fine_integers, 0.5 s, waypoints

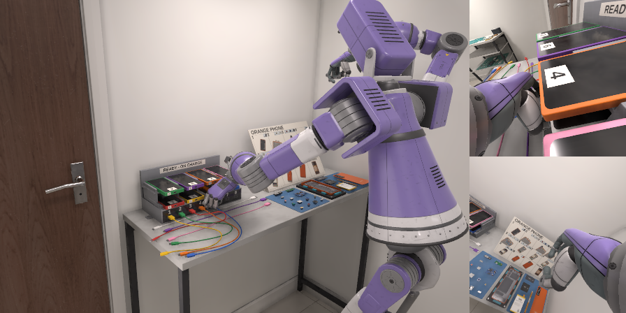R 398 -274 1332, 0 0 -100, 100 0 0, 11, tips 17 28 106, 17 66 108, 6 43 74, -10 40 66. L 559 266 864, 35 4 -93, 17 -99 2, 4, tips 14 -34 106, 18 -60 108, 7 -45 63, -10 -43 56. Base. Camera -478 1000 1428, 74 -61 -27, -63 -77 1
39808,-27367,133199,22183,22224,18,1149,1738,2821,10647,1735,6622,10754,618,4318,7414,-1001,4032,6585,55869,26565,86392,-30683,-2607,-5675,377,1414,-3360,10604,1819,-5990,10826,655,-4485,6302,-1011,-4276,5589,0,0,0

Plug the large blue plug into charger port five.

39983,-27361,133138,22190,22231,2,1164,1701,2824,10585,1724,6632,10757,614,4321,7427,-1001,4031,6644,56074,26522,86426,-30777,-2063,-5655,548,1393,-3196,10608,1800,-6142,10830,653,-4487,6292,-1012,-4279,5581,13,3,0
